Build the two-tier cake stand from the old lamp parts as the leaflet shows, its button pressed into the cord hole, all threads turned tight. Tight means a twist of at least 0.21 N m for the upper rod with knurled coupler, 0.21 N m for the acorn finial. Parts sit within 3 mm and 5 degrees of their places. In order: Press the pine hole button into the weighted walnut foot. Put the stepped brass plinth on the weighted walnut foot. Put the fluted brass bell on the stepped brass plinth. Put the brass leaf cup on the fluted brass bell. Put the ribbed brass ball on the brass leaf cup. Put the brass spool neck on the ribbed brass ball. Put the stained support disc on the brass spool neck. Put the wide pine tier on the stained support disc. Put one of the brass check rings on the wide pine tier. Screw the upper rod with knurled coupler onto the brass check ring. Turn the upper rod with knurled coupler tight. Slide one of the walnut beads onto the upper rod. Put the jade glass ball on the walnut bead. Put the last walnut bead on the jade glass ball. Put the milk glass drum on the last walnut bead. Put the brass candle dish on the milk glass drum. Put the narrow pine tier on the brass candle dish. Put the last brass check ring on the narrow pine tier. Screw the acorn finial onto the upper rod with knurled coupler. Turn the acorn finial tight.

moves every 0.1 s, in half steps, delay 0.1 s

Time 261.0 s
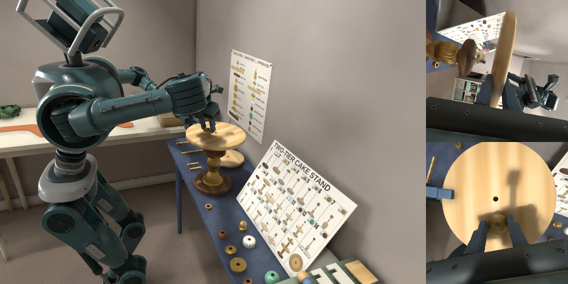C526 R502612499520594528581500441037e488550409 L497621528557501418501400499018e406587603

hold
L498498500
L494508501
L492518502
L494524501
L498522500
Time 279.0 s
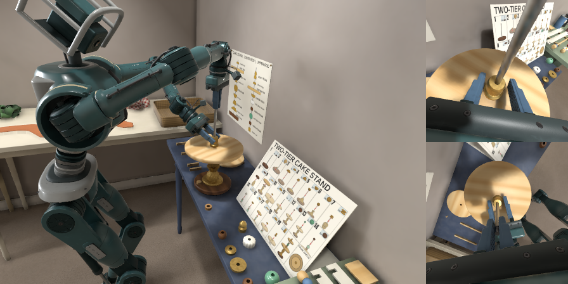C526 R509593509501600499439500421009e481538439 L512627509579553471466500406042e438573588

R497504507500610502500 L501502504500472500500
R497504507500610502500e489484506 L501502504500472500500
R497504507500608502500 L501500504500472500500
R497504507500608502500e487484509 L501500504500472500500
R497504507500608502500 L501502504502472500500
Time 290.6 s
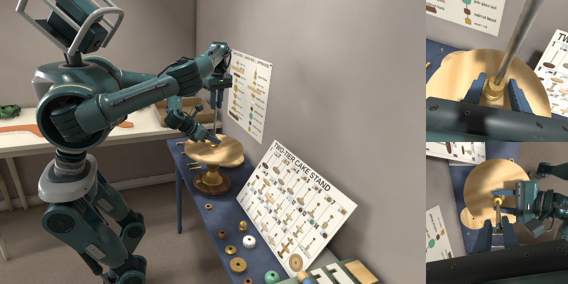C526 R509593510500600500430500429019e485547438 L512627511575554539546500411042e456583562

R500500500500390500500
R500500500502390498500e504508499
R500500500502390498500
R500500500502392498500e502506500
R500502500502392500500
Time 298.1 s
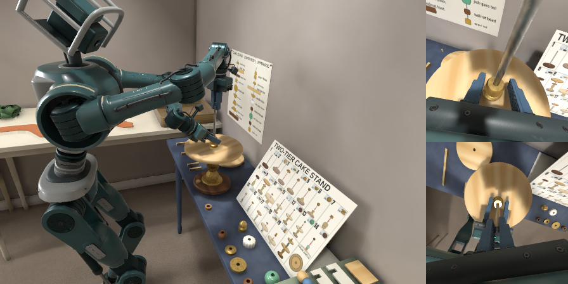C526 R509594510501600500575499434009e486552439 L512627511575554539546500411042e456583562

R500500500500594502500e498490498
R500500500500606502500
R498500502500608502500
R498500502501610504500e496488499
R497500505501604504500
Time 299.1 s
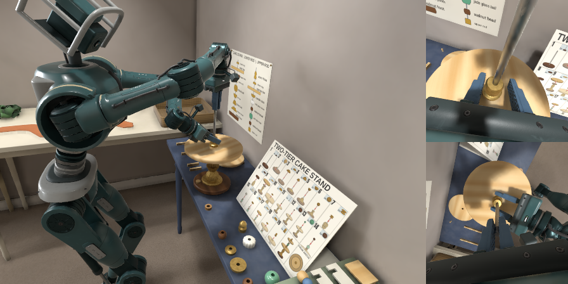C526 R509594509500600499439499421009e485548438 L512627511575554539546500411042e456583562

R499500506502540500500
R499500506502566500500e496488501
R499500506500594502500
R499502506500606502500
R501502504500610500500e496488499
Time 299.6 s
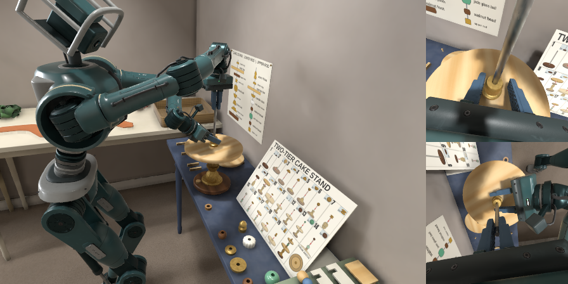C526 R509594509500600499402500479009e485546439 L512627511575554539546500411042e456583562

R501502504500608502500
R501502504500608502500e494486501
R501502504500610502500
R501502504500610502500
R501502504500610502500e493486504
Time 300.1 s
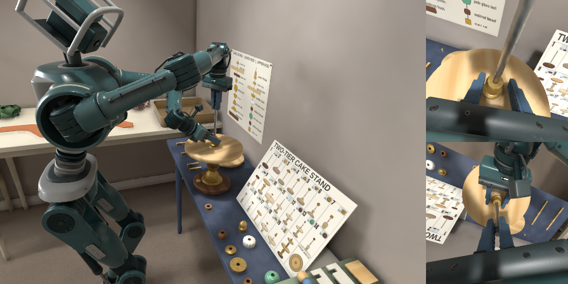C526 R509594509501600500431501573009e483543439 L512627511575554539546500411042e456583562

R501502504501610504500
R503502504501610504500
R502502502501608504500e493486504
R502502502500610502500
R505502503500610502500
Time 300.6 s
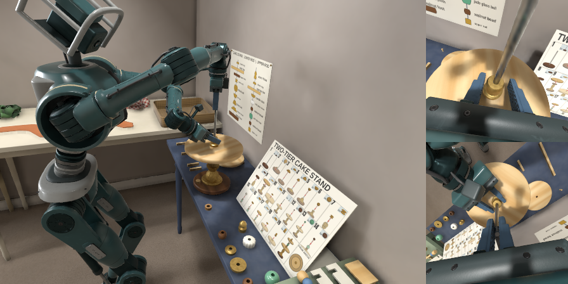C526 R508594509500600499527501596009e481538440 L512627511575554539546500411042e456583562

R506502501500610502500e490482502
R504502501500608500500
R504502501500608500500
R506502499500606500500e489484504
R506502499500588500500
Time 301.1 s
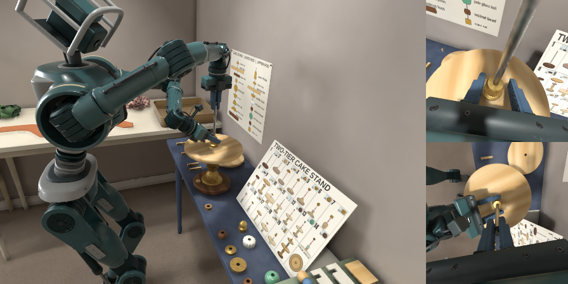C526 R508594510500600500596500527009e478534441 L512627511575554539546500411042e456583562

R504502499498562500500
R504500499498534502500
hold
hold
hold
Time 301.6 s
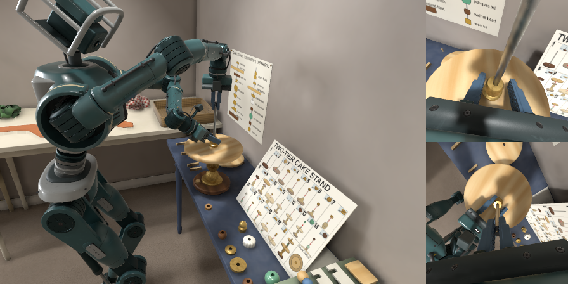C526 R508594510500600500600500498009e477533441 L512627511575554539546500411042e456583562

R504500497500484500510
R504500497500464500500
R500502498500432500500e508510498
R500502500500404500500
R500500500500392498500e510514498
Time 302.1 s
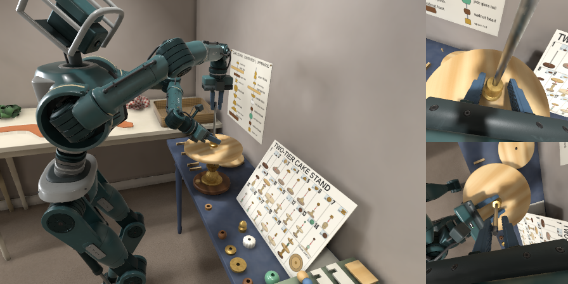C526 R509594510500600500590500544019e479535440 L512627511575554539546500411042e457583562

R500500500500392498500
R500500500502392500500
R500500500502390500500e509516496
R500500500502390498500
R500500500500392498500
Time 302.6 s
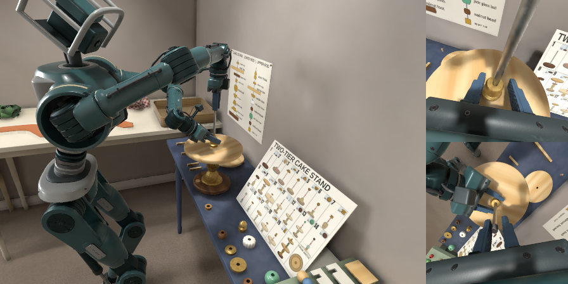C526 R509594510500600500508500600019e481539439 L512627511575554539546500411042e456583562

R500500498500392498500e508514498
R500500500502394498500
R500500500500412500500
R500502500500442500481e502504502
R500500500500482500500
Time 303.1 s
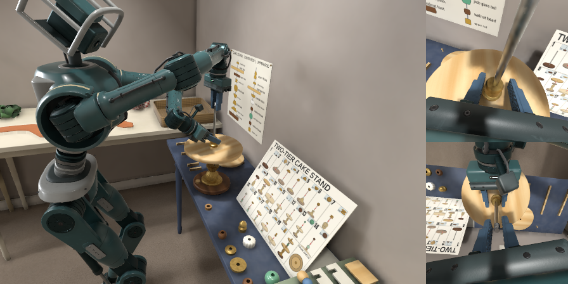C526 R509594510500600500431500572019e483543439 L512627511575554539546500411042e456583562

R500498500500522500500
R500500500500564500500
R500500500500596502500
R500500500500608502500e493484504
R498500502500610502500
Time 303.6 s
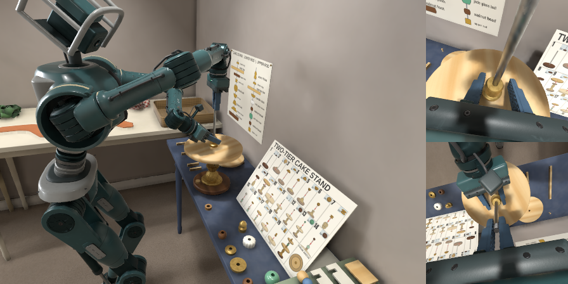C526 R509594509501600499486501599009e482540439 L512627511575554539546500411042e457583562

R498500502500608502500e491484504
R499500504500604502500
R499500504500578502500
R499500506502552502500
R499500506502540502500e495490503
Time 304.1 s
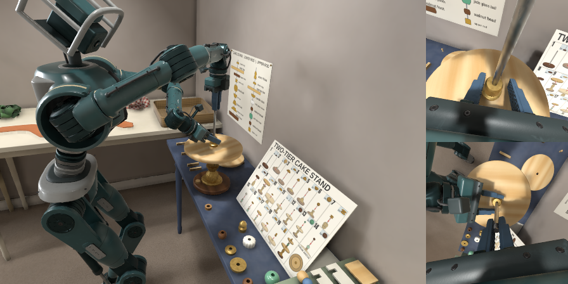C526 R509594509500600499562501579009e480537440 L512627511575554539546500411042e457583562

R499500506502536502500
R499500504500534500500
R501500504500540500500
R501502504500566500500
R499502504500588500500e489486506
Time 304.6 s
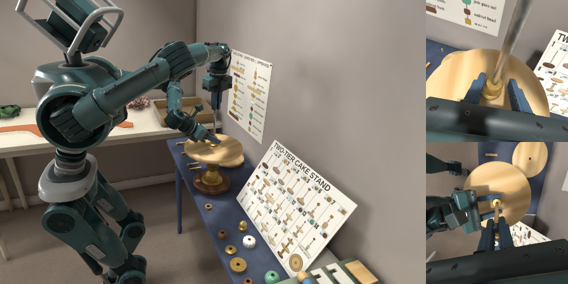C526 R509594509500600500589500545009e479535440 L512627511575554539546500411042e456583562

R501502504500568502500
R501502504500536502500
R500500502500496500500
hold
hold
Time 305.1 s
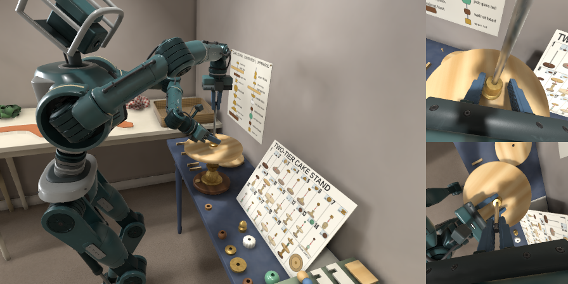C526 R508594509500600500598500520009e478534440 L512627511575554539546500411042e456583562

hold
hold
R500500500500500500500
hold
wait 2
R503500504500498500519
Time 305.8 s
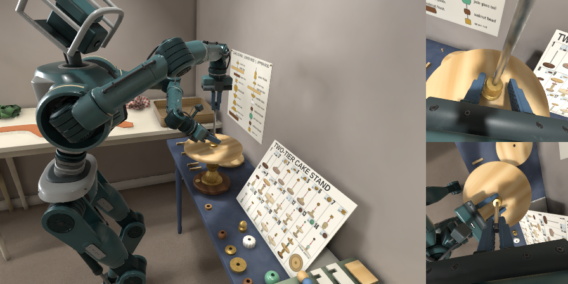C526 R508594509500600500598500520009e478534440 L512627511575554539546500411042e456583562

R503500504500496500500
R503500504
R500496502
R500472500
R501454494500496500517 L500500500500500500474
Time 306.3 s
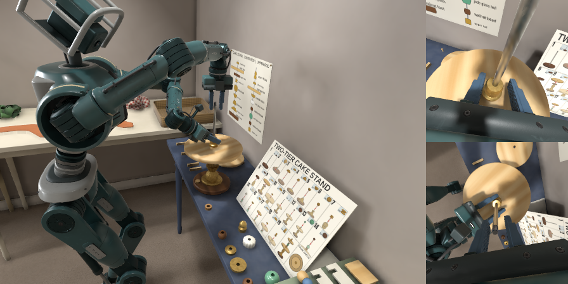C526 R509592509500600500598500521028e478533441 L512627511575554539546500411042e456583562

R506470468504472501500
R511500441511444504500
R515530422513430505500e530516404
R516548417514428507500e529530409
R514554420512426510500e526544417
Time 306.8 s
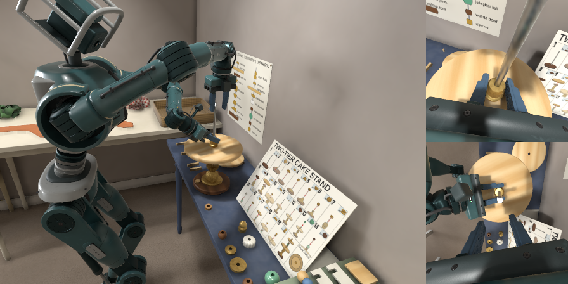C526 R511594494494600507576500565045e483536421 L511627512575554539546500411030e456583562

R514556420510426510500e522550428
R514556418506424511500e519552441 L503500493500506500500
R514556418505424513500e515552452 L502500491500514500500
R514556418505424513500e511546461 L502500491500524500500
R514556418503426514500e509542472 L502500491498530500500
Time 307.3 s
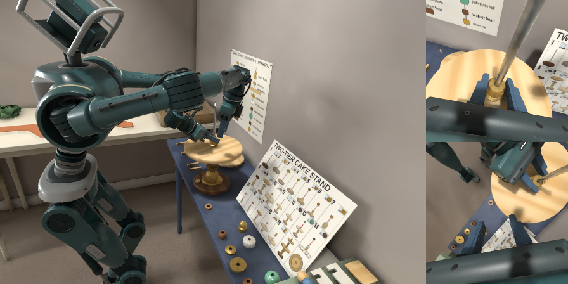C526 R515609472477597504515500599045e487550406 L512627511578554533539501408030e455582565

R514556416499426515500e506540480 L504500491498534498500
R516556415498424513500e505534485 L504500491498536498500
R516556417496424513500 L502500491498536500500
R516558417494424511500 L502500491498536500500
R516558415492424512500 L502500491498536498500
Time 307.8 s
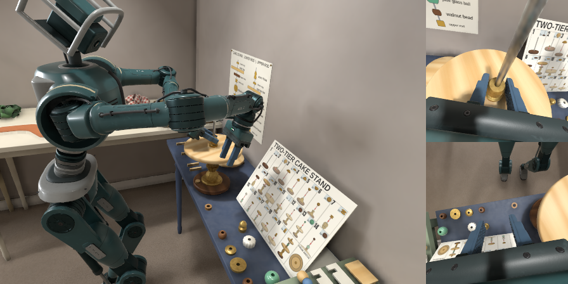C526 R518624449469593481447499585045e489559401 L512627510584554508509500400030e448578576

R516556415490424510500e500518488 L502500491498536498500
R518556415487424509500e497512484 L500500492498536500500
R518556417487426507500e496510480 L500500492498536500500
R518556415487424505500e492508469 L500500492498536500500
R518556417486424503500e491510465 L501500494498534498500
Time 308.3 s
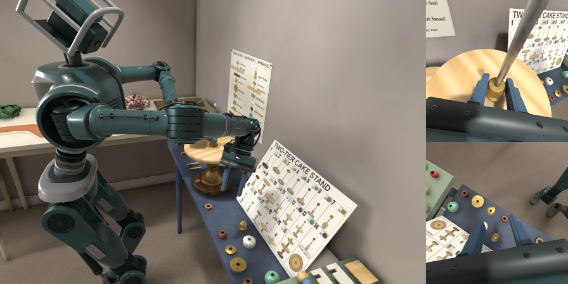C526 R523639425485587453404500529045e488564396 L512627509582554481477500403030e440575586

R518556417486426501500e488510460 L501500494498534498500
R518556417485426499500e480522443 L501500494498536500500
R518556417485424497500e471536428 L501500494498536500500
R520554418487424495500e461546418 L499498496498532500500
R521554420488426492500e448544413 L499498496500526500500
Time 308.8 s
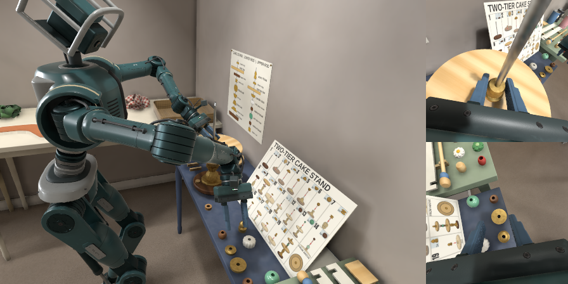C526 R528654403524579444409499460045e481571379 L512627508572554456448500415030e434569591

R521552420488428490500e438542415 L500498498500520498500
R520550425489430488500e428540416 L502498498500514498500
R517544433492436489500e426530425 L502498500500508498500
R511532451494452491500e443520448 L502498500500506500500
R508518470496470493500e466510472
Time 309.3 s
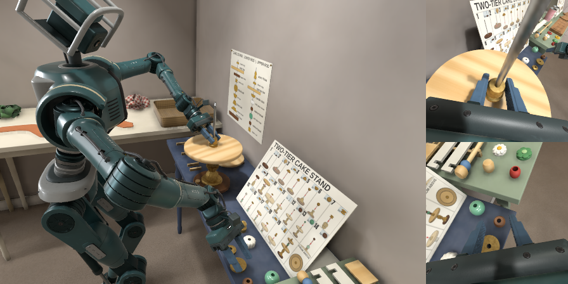C526 R532667385559572462447499415045e464580359 L512627508567554448439500421030e434566591

R505508485e483504487
hold
hold
R500500502500500500500 L502498500498502498500
hold
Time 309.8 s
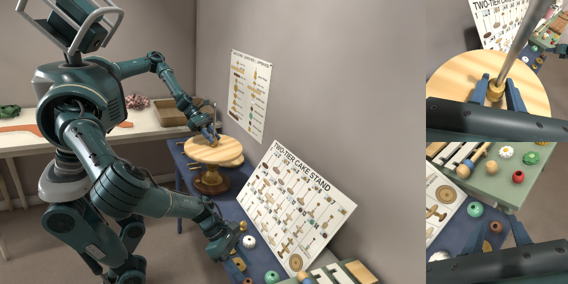C526 R532668383562571465452499412045e462581357 L512627508566554448438500422030e434566591

hold
R508518500502504500500 L502498500500500500515
R516536501502508500500
R519548502500510500500
R517550503500510500500
